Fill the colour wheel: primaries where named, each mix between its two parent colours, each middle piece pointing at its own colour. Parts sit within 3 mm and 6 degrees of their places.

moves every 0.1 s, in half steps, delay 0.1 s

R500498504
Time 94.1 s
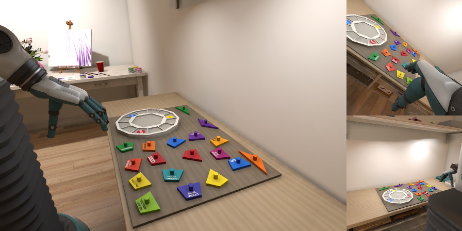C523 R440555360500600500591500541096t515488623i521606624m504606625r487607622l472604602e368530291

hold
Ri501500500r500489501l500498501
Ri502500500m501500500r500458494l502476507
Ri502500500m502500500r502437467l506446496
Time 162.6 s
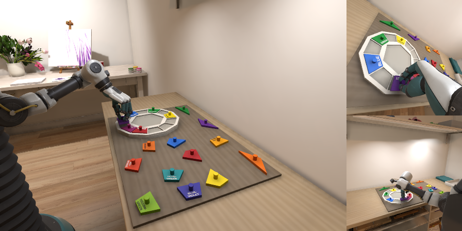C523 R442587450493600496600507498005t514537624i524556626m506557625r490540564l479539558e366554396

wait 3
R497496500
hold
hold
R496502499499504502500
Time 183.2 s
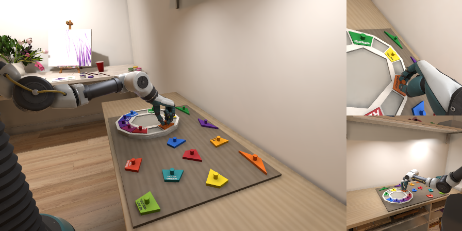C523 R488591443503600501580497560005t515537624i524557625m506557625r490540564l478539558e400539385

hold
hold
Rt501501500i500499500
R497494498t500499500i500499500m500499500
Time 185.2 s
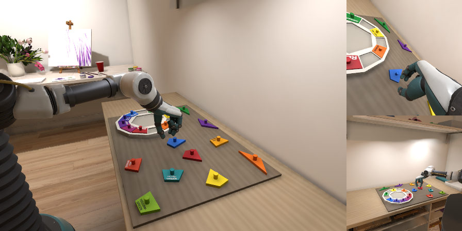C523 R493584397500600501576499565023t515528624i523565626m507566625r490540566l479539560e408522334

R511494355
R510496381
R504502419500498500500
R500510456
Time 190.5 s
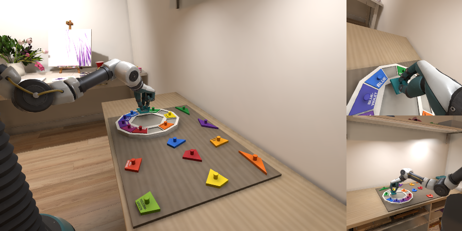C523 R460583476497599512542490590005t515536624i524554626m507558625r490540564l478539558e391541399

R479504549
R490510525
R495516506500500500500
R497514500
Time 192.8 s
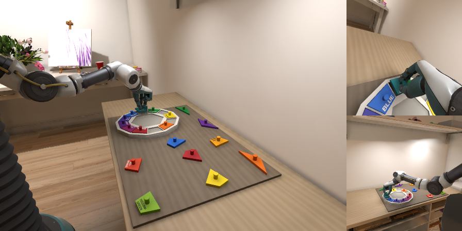C523 R457588486497599513539489591005t514535624i524554626m507558625r490541563l478539558e390539405

hold
R496500499502496501500
R494506501502492501500
R496508499
R498506499
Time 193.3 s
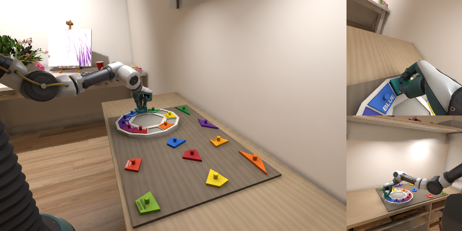C523 R457589486496599514536489593005t514535624i524554626m507558625r490541563l478539558e391538406

R500502493
R501500491498500499500
R498502496489500495500
R495504504480500490500
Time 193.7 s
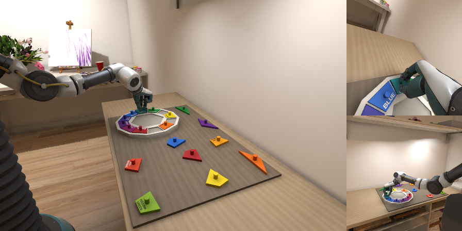C523 R457590485497599512536490593005t514536624i524554626m507558625r490541563l478539558e391538406

R494504505481500491500t501502500
hold
hold
hold
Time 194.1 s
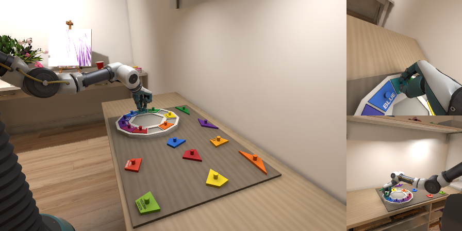C523 R457591485500600504535496593005t515536624i524555626m507558625r490541563l478539558e389537409

Rt500501500i500499500
R497494500t500499500i500499500m500499500
Rt500497500i500502500m500502500
R497492500t500495500i500504500m500504500
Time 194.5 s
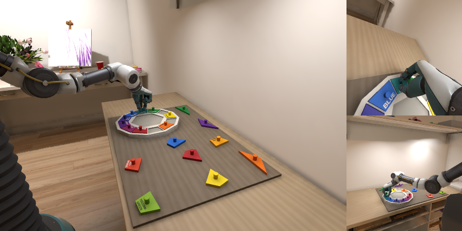C523 R457591485500600504535496593007t515535624i524555626m507559626r490541563l478539558e389537409

R497488500t500492500i500512500m500509500r500500501
R498484499t500495500i499510499m500506500r500500502l500500501
R498472499
R497460498i500502500r500500502l501500502
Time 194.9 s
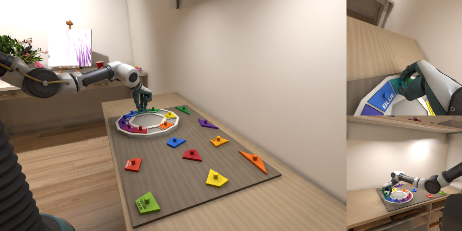C523 R457589485500600504535496593022t515529624i524566625m507566626r490541565l478539558e389537409

R496452499
R497456500i500499500
R497470500
hold
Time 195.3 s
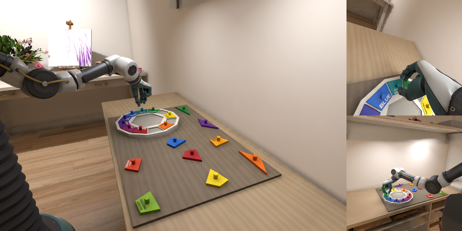C523 R457582485500600504535496593022t515529624i524565625m507566626r490541566l479539560e390537409

R498494499
hold
hold
B499497496
B497490484
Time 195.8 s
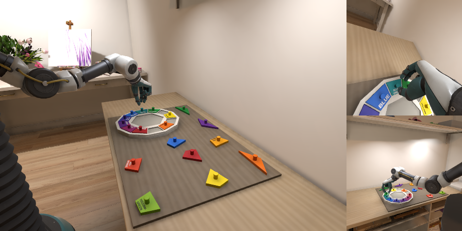C523 R457581485500600504535496593022t515529624i524565625m507566626r490541566l479539560e390537408

B493479468
B489470453
B486463444
B485461440
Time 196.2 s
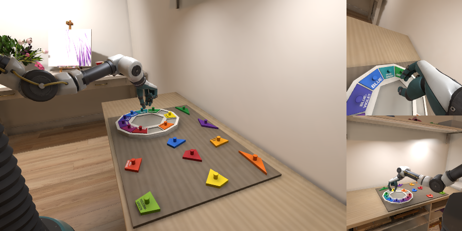C523 R471581463501600504544496590022t515529624i524565625m507566626r490541566l479539560e398537388

B486461441
B488467450
B492477464
B495489481
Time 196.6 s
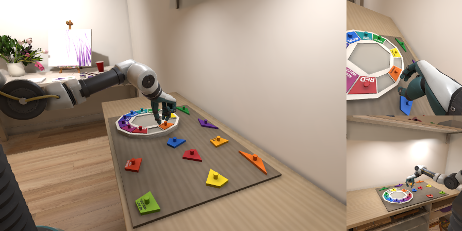C523 R489581422501600504558496582022t515529624i524565625m507566626r490541566l479539560e405537364

R493494508498500499500
R495496507
hold
hold
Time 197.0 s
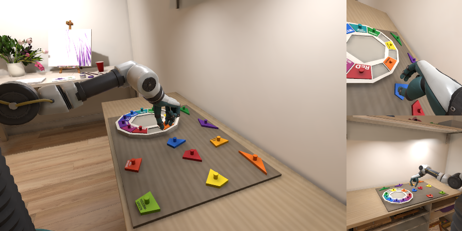C523 R490581419501600503559497580022t515529624i524565625m507566626r490541566l479539560e405537363

hold
hold
hold
hold
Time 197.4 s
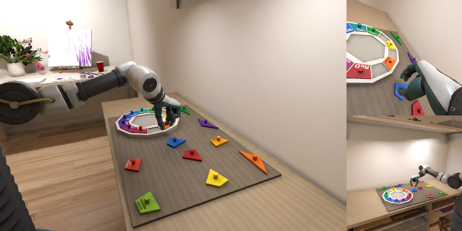C523 R491581417501600504559496580022t515529624i524565625m507566626r490541566l479539560e405537362

R490496492500494500500
R480498473498484499500
R457500437498464499500
R433502405498444499500
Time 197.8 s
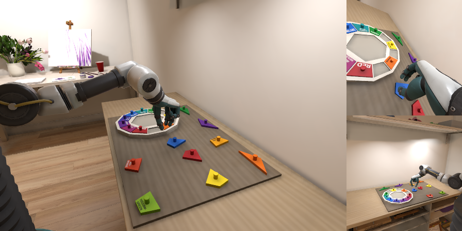C523 R489581415501600503554497584022t515529624i524565625m507566626r490541566l479539560e404540357

R415504379496428499500
R405504369496420500500
R411502382496426500500
R424502399497436501500
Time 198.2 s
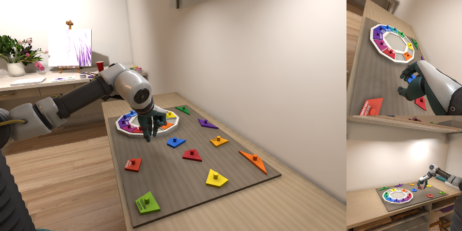C523 R473583393501600501512499599022t515529624i524565625m507566626r490541566l479539560e402545331

R450506434499456502500
R471514462499474504500
R488522487
R493526495
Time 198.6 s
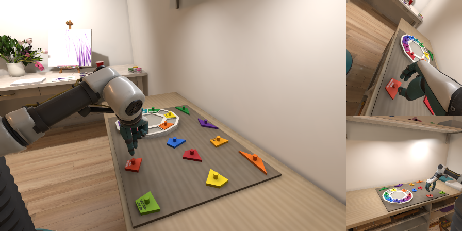C523 R465585381501600500486500599022t515529624i524565625m507566626r490541566l479539560e401544321

R498520499500500500500
R498510499
hold
R497498501
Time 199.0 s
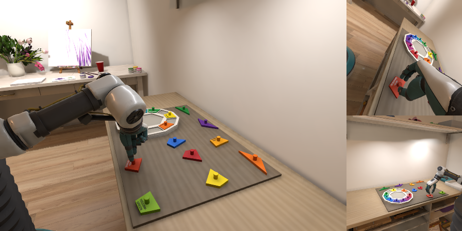C523 R465589381500600500486500599022t515529624i524565625m507566626r490541566l479539560e401544322

hold
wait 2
R499508502
R502518501
R500524500
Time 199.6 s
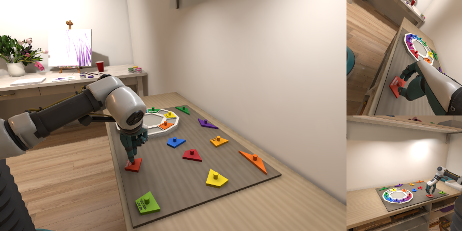C523 R465591381500600500486500599022t515529624i524565625m507566626r490541566l479539560e400545323

R500520500t500505500i500495500m500494500
R498512499
R497506501i500495500m500494500
Rt500504500i500495500m500494500
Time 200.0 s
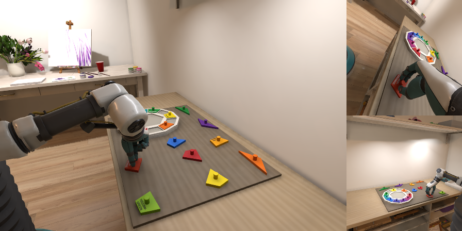C523 R465594381500600500486500599012t515533624i524561625m507560626r490541566l479539560e400545324

Rt500504500i500495500m500494500
R498496499t500504500i500495500m500494500
R498494499t500499500i500495500m500499499
R498484499t500502500i500499500m499497499
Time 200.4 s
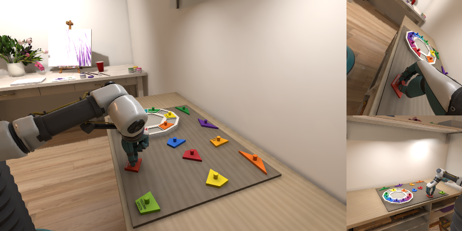C523 R465594381500600500486500599006t515534625i524556626m507556626r490541566l479539560e400545324

R497472501500502500500t500503499r500500499l500500499
R500454513500508500500t501504499r500500498l500500498
R503444531498518499500i499499499m500499499
R514444571497542497500t500503499
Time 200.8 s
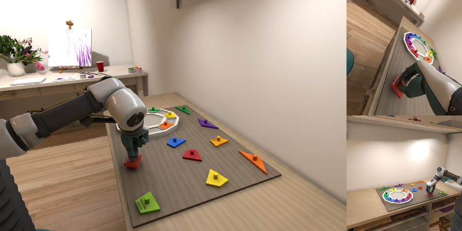C523 R466588383500600499491501600005t515535625i524556626m506555626r490541564l479539558e400545324

R520458612496566494500
R525474639496584492500
R527486646495588492500
R528494645495590490500
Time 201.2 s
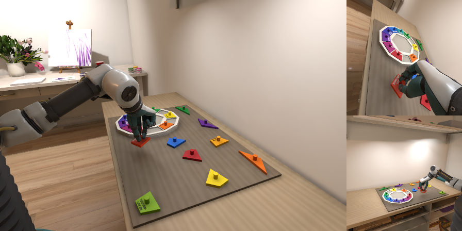C523 R471583405502600496537503593005t515535624i523556625m506555625r490541564l479539558e394549348

R526496644495588490500
R523496628498578489500
R519494609498564489500
R511500574497544490500
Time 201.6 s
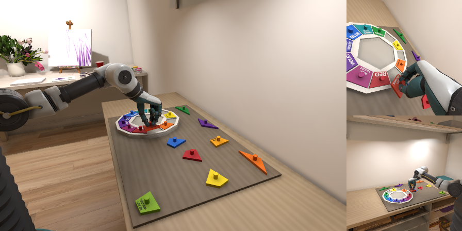C523 R476582429505600492578501562005t515535624i523556625m506555625r490541564l479539558e389542375

R503508544498526493500
R499516519500512496500
R498516506
R497514501
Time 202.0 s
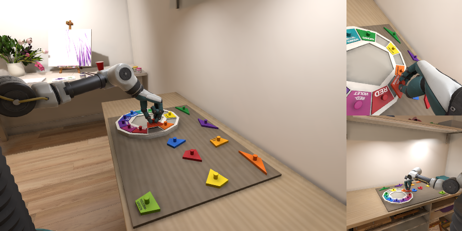C523 R477585435507599491585499552005t515535624i523556625m506555625r490541564l479539558e388538380

R497512501
hold
R497502501
R498498499
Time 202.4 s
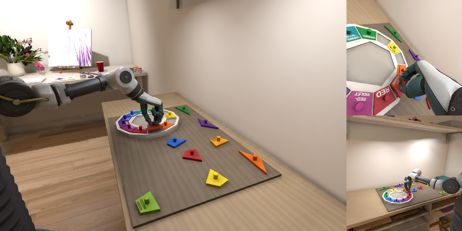C523 R477587435507599491585499553005t515535624i523556625m506555625r490541564l479539558e388538380

hold
hold
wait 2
R500498496501502498500
R503500492501504496500
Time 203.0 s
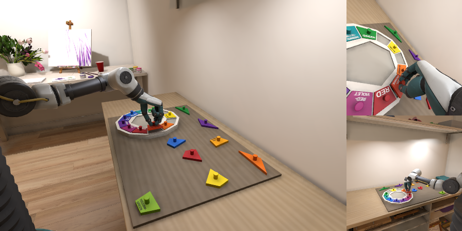C523 R477587435507599491585499552005t515535624i523556625m506555625r490541564l479539558e388539380

R503504492
R501508498
R497508501
R497506503
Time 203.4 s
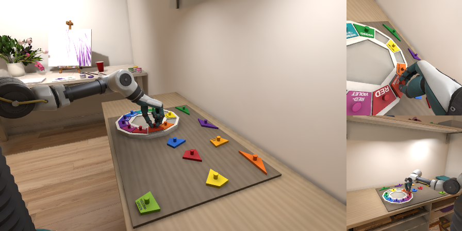C523 R478589434508599492586497551005t515535624i523556625m506555625r490541564l479539558e388539379

R496502505
R493500508502500501500
R497500503511500504500
R500504496521500508500
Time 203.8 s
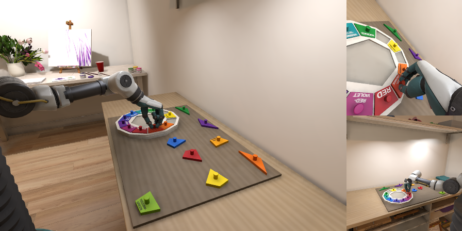C523 R477590435507600494586497551005t515535624i523556625m506555625r490541564l479539558e388539379

R501504492519500507500
hold
hold
hold
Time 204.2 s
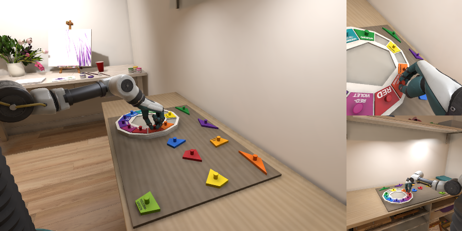C523 R478591435504600502586495551005t515535624i523556625m506555625r490541564l479539558e389541377

Rt500501500i500499500
Rt499500500i500500501m500499500
R498494499t500498500i500502500m500502500
R498492499t500496500i500504500m500505500
R497486501t500492500i500511500m500511500r500500501
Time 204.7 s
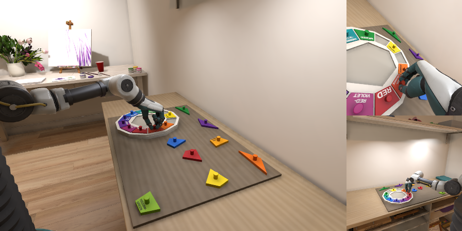C523 R478591435504600502586496551008t515534625i524557626m506556625r490541564l479539558e389541377

R497482501i500508500l500500501
R497474501t500497500
R497468497i500500499m500501500r500500501l500500501
R498466489
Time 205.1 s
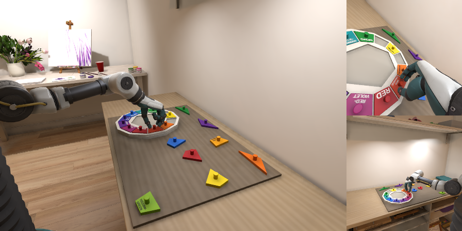C523 R478588435504600502586495551024t515527625i524566626m506566625r490541565l478539559e389541377

R497470473499502502500
R500480436
R503490401499504502500
R504498369499506502500
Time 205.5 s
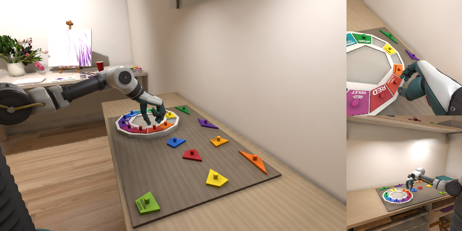C523 R478583427503600502587496550022t515528625i524565625m506565625r490541565l478539559e388545370

R504496361499506502500
R505496355499506502500
R504498356499506502500
R503498354499508502500
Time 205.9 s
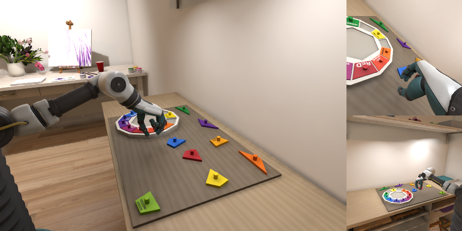C523 R479583401503600501589497546022t515528625i524565625m506565625r490541565l478539559e388552348

R503498354499508502500
R503496354499506502500
R503496354499506502500
R504496356499506502500
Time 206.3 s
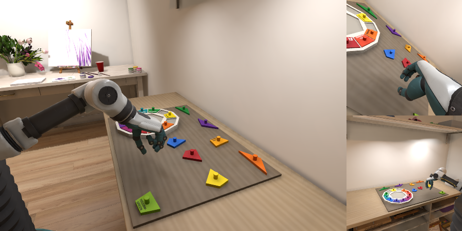C523 R480584374502600501591498542022t515528625i524565625m506565625r490541565l478539559e390550318

R504496361499506502500
R503496375497506501500
R502498396
R500504432499504502500
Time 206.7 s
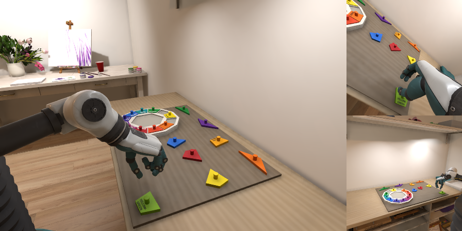C523 R481583348501600500592499539022t515528625i524565625m506565625r490541565l478539559e391536290

R501512462
R500522487
R499526497
R497520501
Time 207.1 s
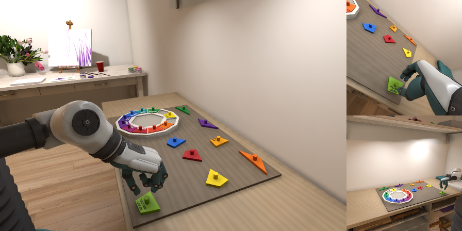C523 R481587341500600500593500538022t515528625i524565625m506565625r490541565l478539559e391533287

R499510502
hold
hold
hold
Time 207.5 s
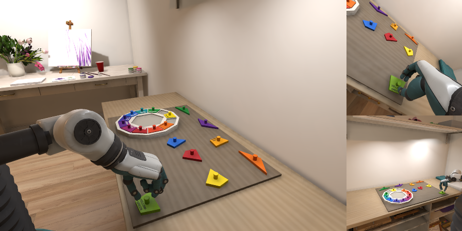C523 R481589341500600500593500538022t515528625i524565625m506565625r490541565l478539559e390535288

R497498501
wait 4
R499498502
hold
hold
hold
R499508504
R498518506
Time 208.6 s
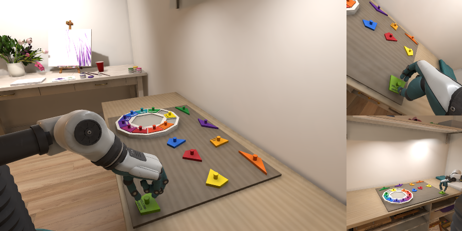C523 R481589341500600500593500538022t515528625i524565625m506565625r490541565l478539559e390535289

R496524505
R497520503t500506500i500496500m500495500
R497512501
R499506502t500506500i500496500m500495500
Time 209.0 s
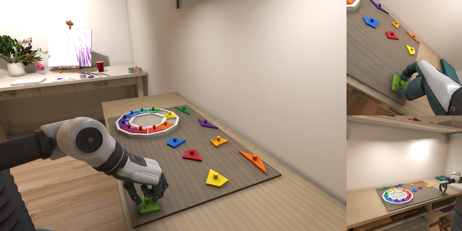C523 R481594342500600500593500538018t515530625i524563625m506563626r490541565l478539559e389539292

Rt500505500i500496500m500495500
Rt500505500i500496500m500495500
Rt500505500i500496500m500495500
R500496500t500501499i500496500m500494499
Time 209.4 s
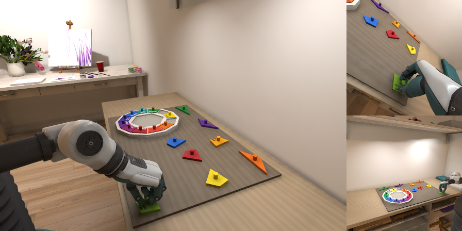C523 R481594342500600500593500538007t515535625i524558625m506557626r490541565l478539559e389539292

R500488500i500496500m500500499
R497474501t500503499i500499500m500498499
R497456501t500506499
R497442501t501506499r500500499l501500499
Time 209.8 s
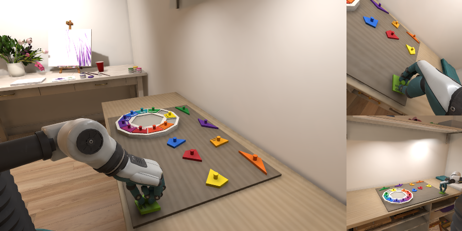C523 R481592342500600500593500538006t515535625i524556626m506556626r490541565l478539559e390537290

R499438502r500500498
R497442501t500504499
R499460502
hold
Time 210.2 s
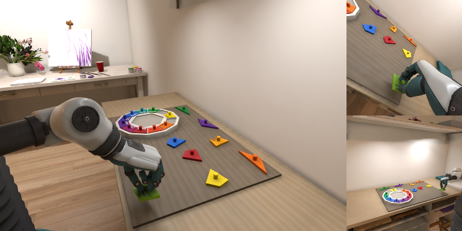C523 R481582342500600500593500538005t515537625i524557626m506556626r490540564l479539558e393529284

hold
hold
B502500503
B509499511
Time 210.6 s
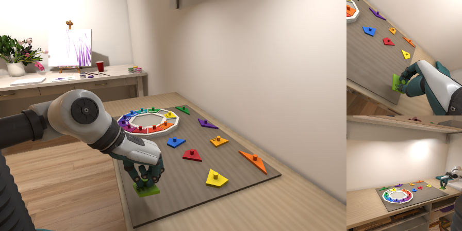C523 R481581342500600500593500538005t515537625i524557626m506556626r490540564l479539558e394529284

B520498523
B530497536
B539496547
B545496554
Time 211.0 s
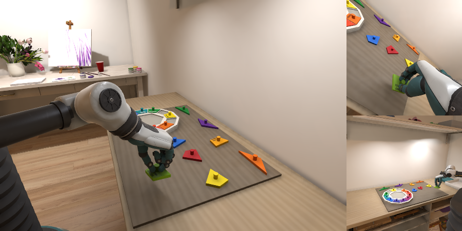C523 R491581363500600500589500546005t515537625i524557626m506556626r490540564l479539558e410529299

B549496558
B550496560
B550496560
B546496556
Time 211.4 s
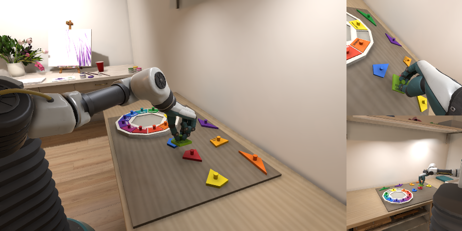C523 R506581405500600500580500560005t515537625i524557626m506556626r490540564l479539558e436529326

B540497548
B532497539
B523498528
B512499515
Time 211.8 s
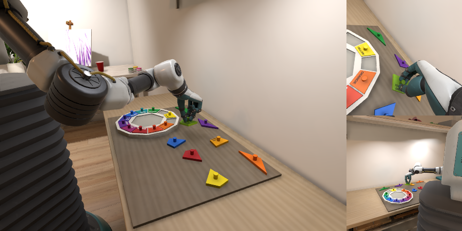C523 R512581435500600500572500569005t515537625i524557626m506556626r490540564l479539558e452528348

R495494493501500499500
hold
hold
hold
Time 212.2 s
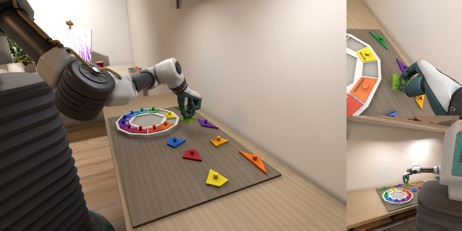C523 R511580436500600500571499570005t515537625i524557626m506556626r490540564l479539558e453528349

hold
hold
hold
hold
